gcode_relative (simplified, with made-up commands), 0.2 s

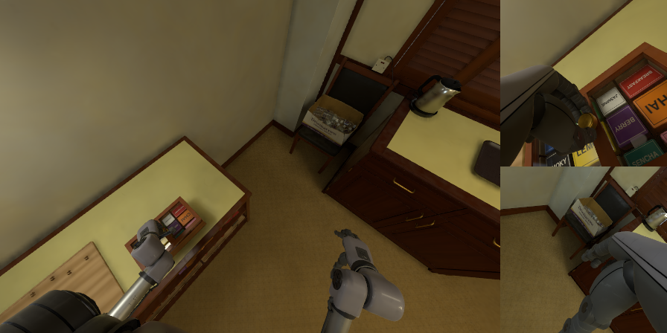R 350 -270 1103, 0 0 -100, 100 0 0, 96, tips 15 -12 123, 26 105 124, 5 106 125, -16 106 122, -40 102 103. L 182 427 985, 0 0 -100, -39 -92 0, 16, tips 15 -32 124, 22 -64 125, 5 -61 125, -12 -43 56, -28 -40 51. Base. Camera 221 22 1783, 44 16 -88, 34 -94 0

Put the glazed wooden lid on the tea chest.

T2 G91 G1 X0.0 Y0.0 Z0.0 A0.0 B0.0 C0.0 S0.9
